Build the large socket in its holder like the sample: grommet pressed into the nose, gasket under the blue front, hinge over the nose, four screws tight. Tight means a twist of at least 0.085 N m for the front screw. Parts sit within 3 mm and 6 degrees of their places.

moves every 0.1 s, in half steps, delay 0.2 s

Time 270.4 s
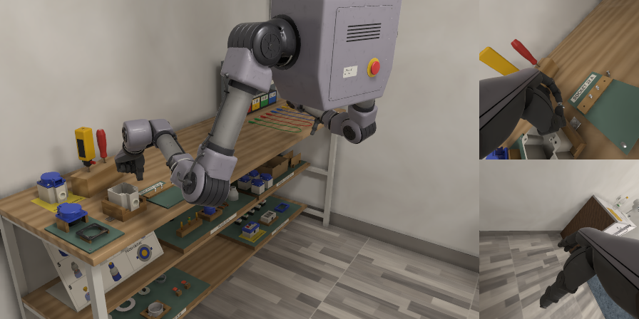C522 R592645673499600505599500514096t515488623i526605624m505606625r484606622l460602603e603614595 L416643555508600503564498423000t516464608i522444609m505456571r489459563l473462557e478609472

L436448417499434490500
L434464413500432494500
L433482411504430498500
L433498409508430503500
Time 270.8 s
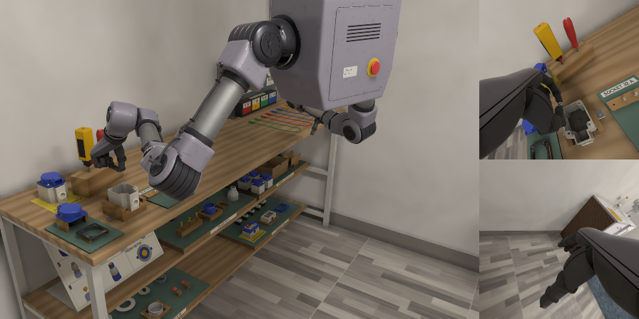C522 R592645673499600505599500514096t515488623i526605624m505606625r484606622l460602603e603614595 L404632539513599507591491459000t516464608i522444609m505456571r489459563l473462557e463592455

L435518409512432505500
L437534411513436509500
L442554417513442513500
L449568428513450513500
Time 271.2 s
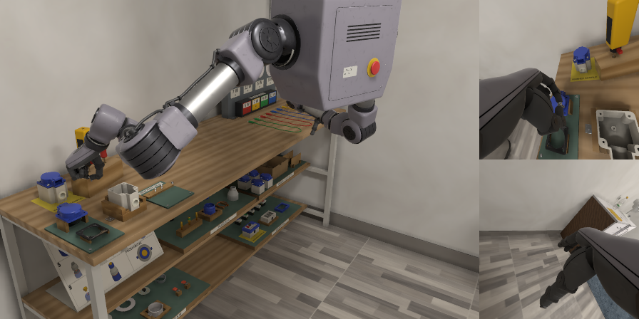C522 R592645673499600505599500514096t515488623i526605624m505606625r484606622l460602603e603614595 L390634521504598518600495504000t516464608i522444609m505456571r489459563l473462557e457575444

L464576445513464511500
L475572464509476509500
L487564481506486506500
L498546500
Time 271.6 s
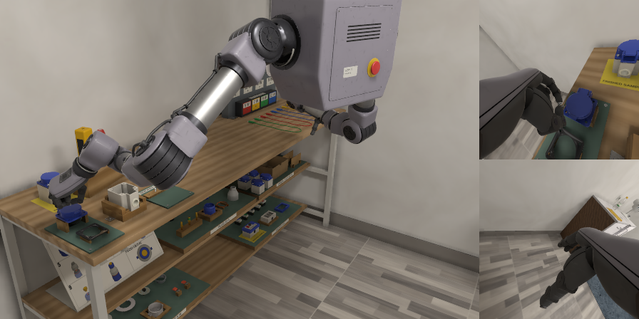C522 R592645673499600505599500514096t515488623i526605624m505606625r484606622l460602603e603614595 L381648509491596525595501531000t516464608i522444609m505456571r489459563l473462557e465586446

L502526506
L500510504
hold
hold
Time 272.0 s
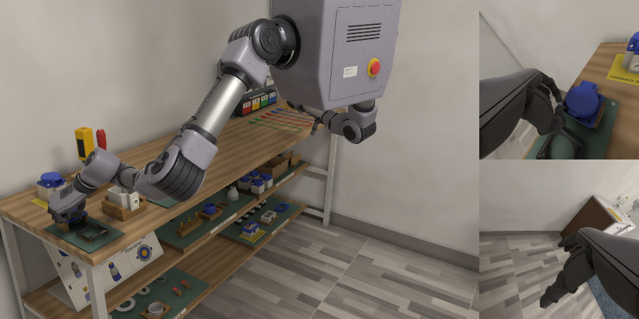C522 R592645673499600505599500514096t515488623i526605624m505606625r484606622l460602603e603614595 L380655509489596526594502533000t516464608i522444609m505456571r489459563l473462557e469592450

hold
hold
L500504500498500500500
L498506500
L498508502
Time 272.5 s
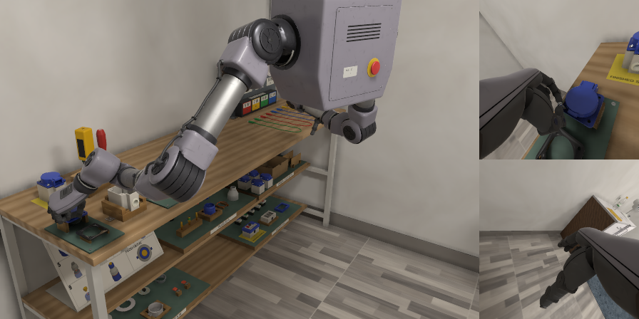C522 R592645673499600505599500514096t515488623i526605624m505606625r484606622l460602603e603614595 L380655509489596526594502533000t516464608i522444609m505456571r489459563l473462557e469593450

L500508502
L500508502
L500508502
hold
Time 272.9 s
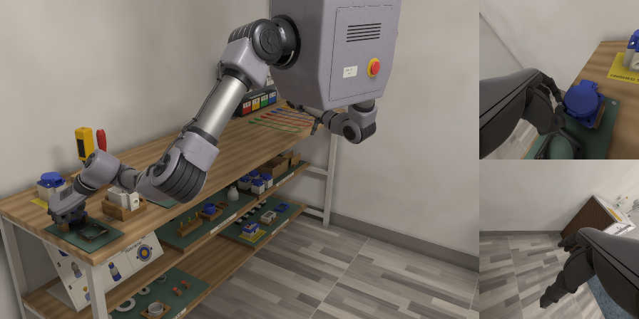C522 R592645673499600505599500514096t515488623i526605624m505606625r484606622l460602603e603614595 L380656509489596525594502533000t516464608i522444609m505456571r489459563l473462557e470594452

L500502500
hold
hold
Lt500499500i500501500
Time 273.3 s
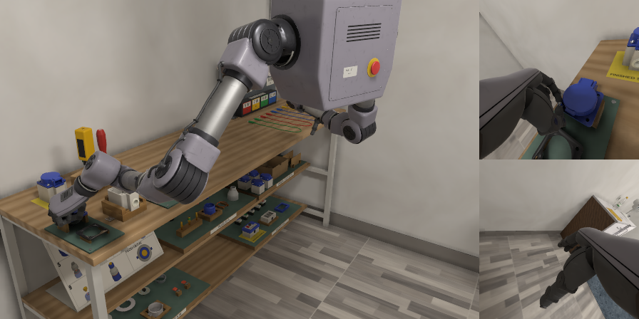C522 R592645673499600505599500514096t515488623i526605624m505606625r484606622l460602603e603614595 L380657509489596525594502533000t516464608i522444609m505456571r489459563l473462557e470595452

Lt501500500i500501500
Lt500501500i500499500
Lt500501500
Lt500501500i500498500
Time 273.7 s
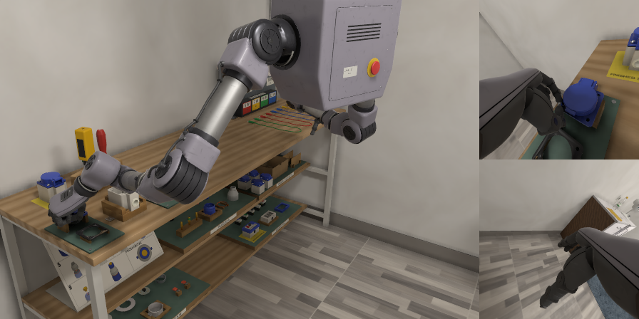C522 R592645673499600505599500514096t515488623i526605624m505606625r484606622l460602603e603614595 L380657509489596525594502533000t516465608i522444610m505456571r489459563l473462557e470595452

Lt500502500
Li500498500
Lt500501500i500498500m500500501r500500501l500500501
Lm500500502r500501502l500501502
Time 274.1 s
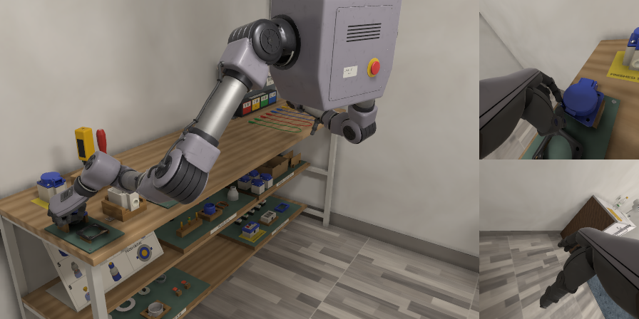C522 R592645673499600505599500514096t515488623i526605624m505606625r484606622l460602603e603614595 L380657509489596525594502533002t516466608i522442610m505456571r489459563l473462557e470595452

Lm500500503r500501503l500501502
hold
Ll500500501
Lm500500501
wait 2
L500478496
L506456496498504498500
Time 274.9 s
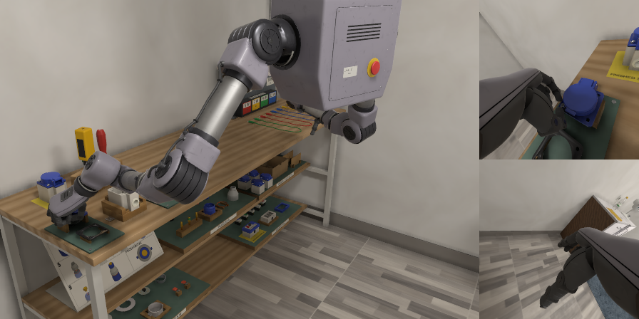C522 R592645673499600505599500514096t515488623i526605624m505606625r484606622l460602603e603614595 L380657509489596525594502533004t516467608i522440610m505457574r489460566l473462559e470595452

L517440513494514496500
L531436538491526491500
L547444564487538487500
L556458577487546485500
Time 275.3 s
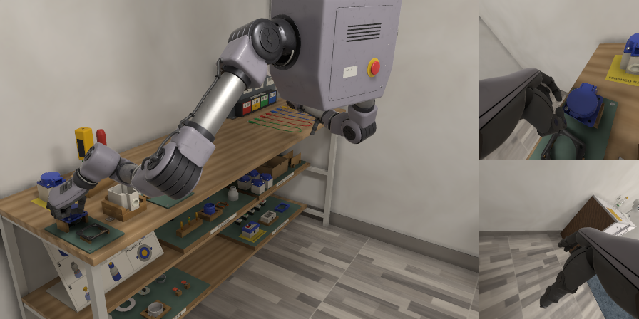C522 R592645672499600505599500514096t515488623i526605624m505606625r484606622l460602603e603614595 L382648511492597523596502527004t516467608i522440610m505457574r489460566l473462559e465586446

L560472585487554487500
L563480589489558489500
L565492589491560491500
L566502587494562496500
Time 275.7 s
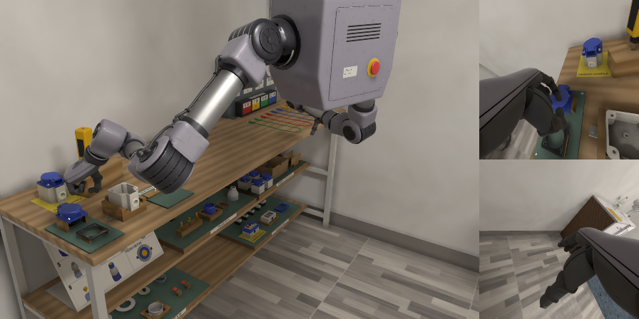C522 R592645673499600505599500514096t515488623i526605624m505606625r484606622l460602603e603614595 L394640526507599514600494494004t516467608i522440610m505457574r489460566l473462559e465590451

L566514585496562500500
L566522585498562504500
L566532583502562506500
L562538579503560508500
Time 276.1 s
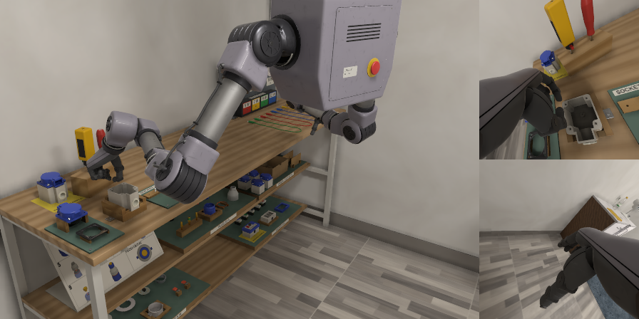C522 R592645673499600505599500514096t515488623i526605624m505606625r484606622l460602603e603614595 L408641543513599505588491453004t516467608i522440610m505457574r489460566l473462559e474605466

L560548575505558512500
L557550569507552515500
L550552556507544515500
L539548545507536513500
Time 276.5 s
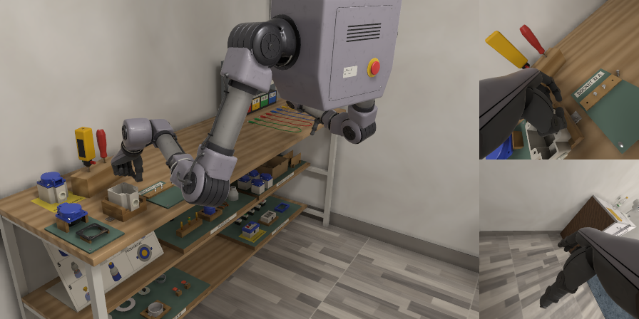C522 R592645673499600505599500514096t515488623i526605624m505606625r484606622l460602603e603614595 L420650559507600503562498422004t516467608i522440610m505457574r489460566l473462559e486614480

L528540532505526508500
L518530523504518506500
L511518513502510504500
hold
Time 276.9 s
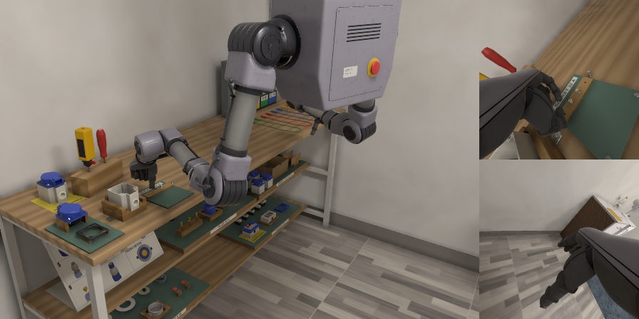C522 R592645673499600505599500514096t515488623i526605624m505606625r484606622l460602603e603614595 L428659568501600506542505409004t516467608i522440610m505457574r489460566l473462559e493617486

hold
hold
hold
hold
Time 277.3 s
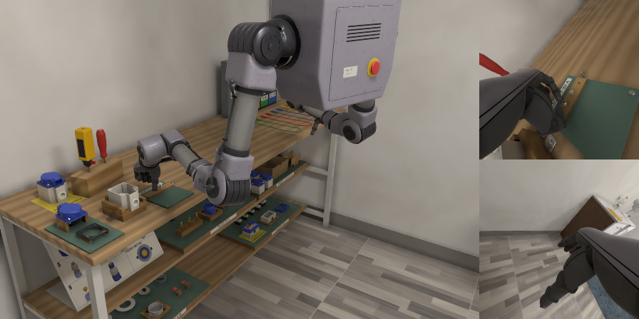C522 R592645673499600505599500514096t515488623i526605624m505606625r484606622l460602603e603614595 L429660569499600506539506408004t516467608i522440610m505457574r489460566l473462559e494617486

L499508508
L499518514
L499524514
L499522508
L500514502
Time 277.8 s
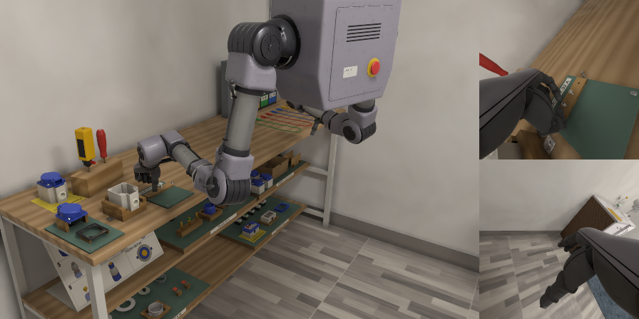C522 R592645673499600505599500514096t515488623i526605624m505606625r484606622l460602603e603614595 L429662571500600506539506408004t516467608i522440610m505457574r489460566l473462559e494617489

hold
hold
Lt500498500i500502500
Lt500495500i500505500
hold
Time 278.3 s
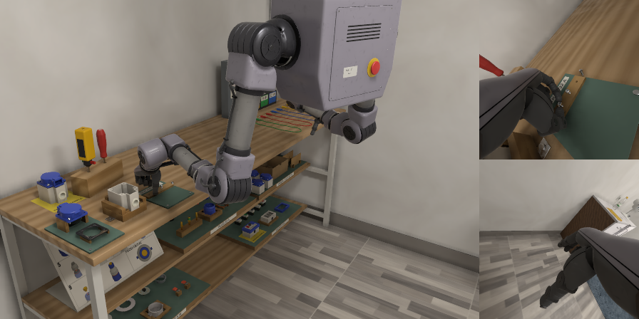C522 R592645673499600505599500514096t515488623i526605624m505606625r484606622l460602603e603614595 L428665572499600506539506408004t516467608i522440610m505457574r489460566l473462559e495617490

Lt500496500i500505500
Lt500500499i500502498
Lm500500498r500500498l500500499
Li500501498m500500497l500500498
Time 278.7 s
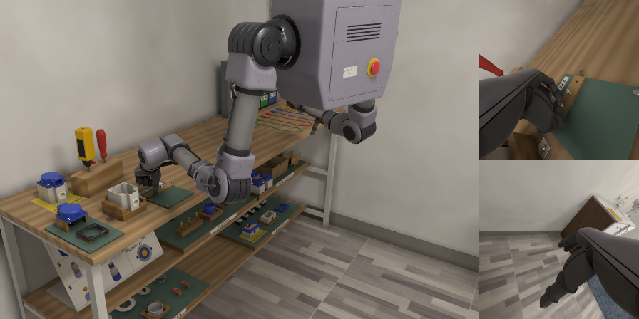C522 R592645673499600505599500514096t515488623i526605624m505606625r484606622l460602603e603614595 L428665572499600506539506408000t515464609i522444611m505457574r489460566l473462559e495617490

Lt501498499i500501500r500499498
hold
hold
L500476498
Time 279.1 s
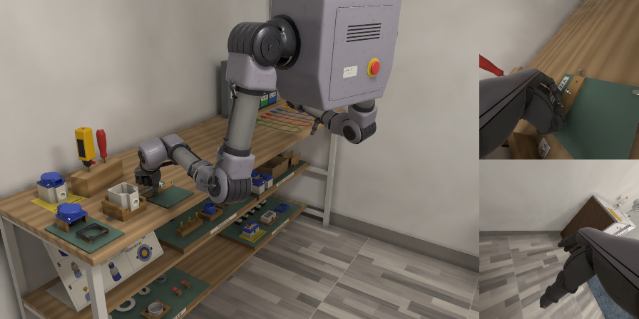C522 R592645673499600505599500514096t515488623i526605624m505606625r484606622l460602603e603614595 L428665572500600506539506408000t515464608i522444609m505457571r489459564l473462557e495617490

L496452494500498500500
L480432476500494504500
L465424457497492508500
L452424440495490510500
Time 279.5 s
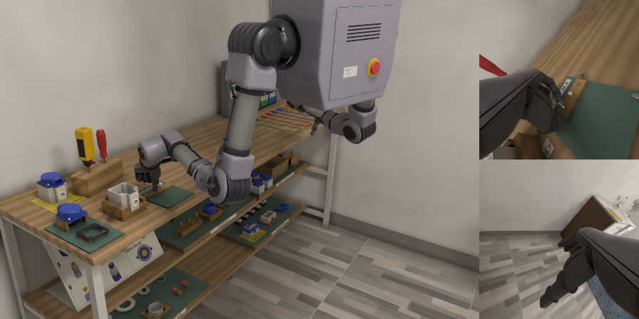C522 R592645673499600505599500514096t515488623i526605624m505606625r484606622l460602603e603614595 L428659571499600507540506409000t516464608i522444610m505457571r489459563l473462557e493617487

L447434432495490512500
L440442425495490512500
L438454421497490514500
L434466417497492514500
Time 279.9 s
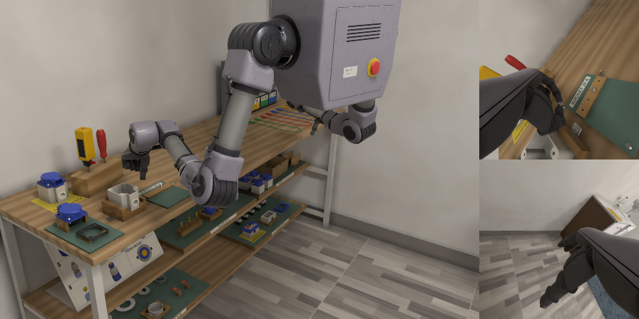C522 R592645673499600505599500514096t515488623i526605624m505606625r484606622l460602603e603614595 L419645560492600504546507411000t516464608i522444610m505457571r489459563l473462557e485612475

L434480415497496514500
L432496415499500514500
L432510417501502512500
L434526417501502510500
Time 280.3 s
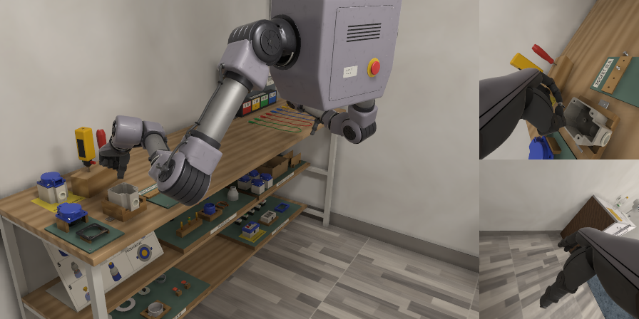C522 R592645673499600505599500514096t515488623i526605624m505606625r484606622l460602603e603614595 L404638541482598501549510413000t516464608i522444610m505457571r489459563l473462557e466589449

L440540423499504510500
L454552440499504508500
L467558457502504504500
L482554479502502502500
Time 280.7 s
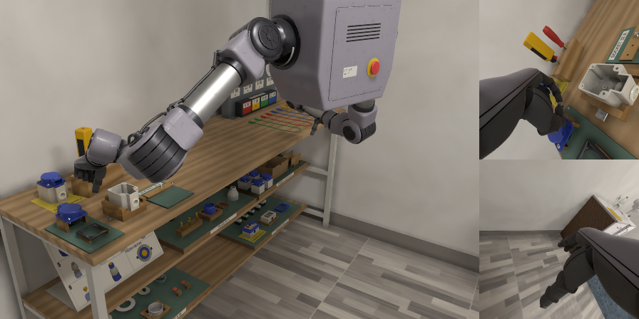C522 R592645673499600505599500514096t515488623i526605624m505606625r484606622l460602603e603614595 L391644525475597501546513412000t516464608i522444610m505457571r489459563l473462557e461577441

L490542493
L498524502
hold
hold
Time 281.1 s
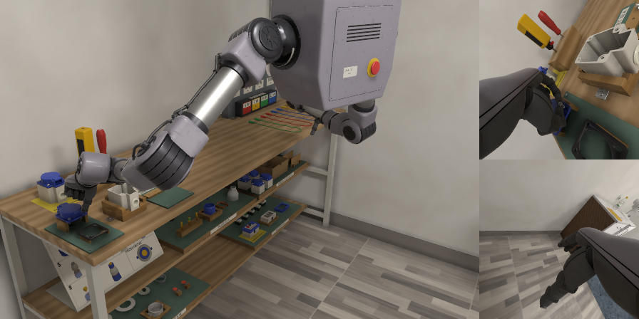C522 R592645673499600505599500514096t515488623i526605624m505606625r484606622l460602603e603614595 L387654521474596503545515412000t516464608i522444610m505457571r489459563l473462557e465584444

hold
hold
L500502500
L498504500498500504500
L496506500497500508500
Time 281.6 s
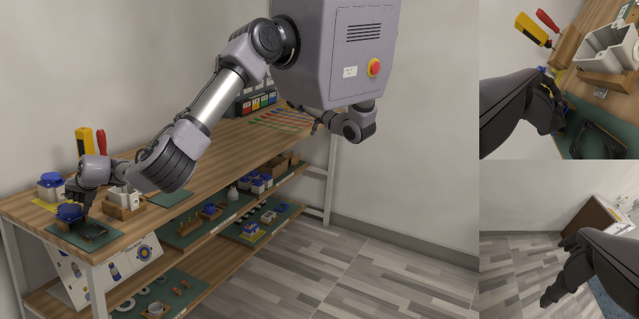C522 R592645673499600505599500514096t515488623i526605624m505606625r484606622l460602603e603614595 L387654521473596502545515412000t516464608i522444610m505457571r489459563l473462557e465584445

L496506500497500508500
L498508500
L498508500
L496508500
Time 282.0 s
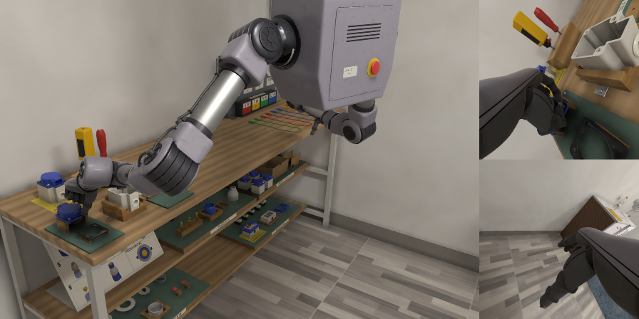C522 R592645673499600505599500514096t515488623i526605624m505606625r484606622l460602603e603614595 L386655521469595501544515412000t516464608i522444610m505457571r489459563l473462557e467587446

hold
hold
hold
Lt500499500
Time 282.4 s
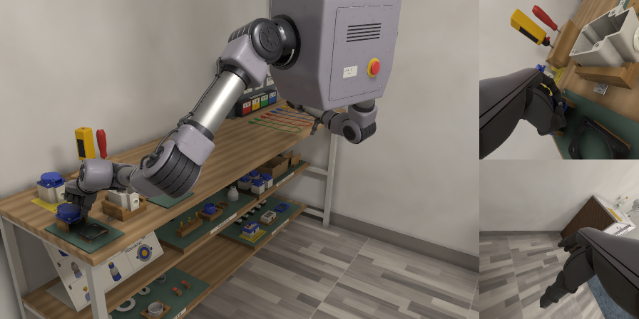C522 R592645673499600505599500514096t515488623i526605624m505606625r484606622l460602603e603614595 L386656521469595501544515412000t516464608i522444610m505457571r489459563l473462557e467588447

Lt499500500i500501500
Lt500501500i500499500
hold
Lt500501500i500498500
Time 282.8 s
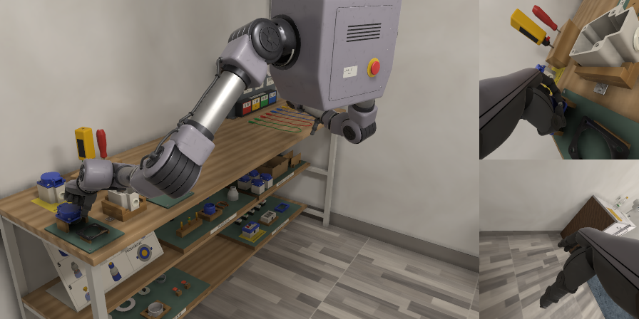C522 R592645673499600505599500514096t515488623i526605624m505606625r484606622l460602603e603614595 L386656521469595501544515412000t515464608i522444610m505457571r489459563l473462557e467588447

Lt500502500i500498500
Li500498500
Li500498500m500500501r500500501l500500501
Lm500500502r500501502l500500502
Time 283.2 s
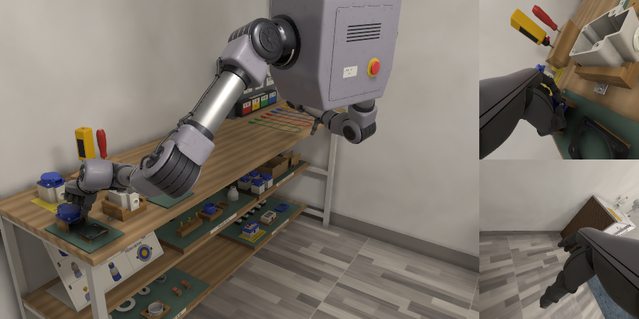C522 R592645673499600505599500514096t515488623i526605624m505606625r484606622l460602603e603614595 L386656521469595501544515412001t515466608i522442610m505457571r489459563l473462557e467588447

hold
Lm500500502
Lr500500501
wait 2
L502500498t500502500i500498499
hold
Li500498500
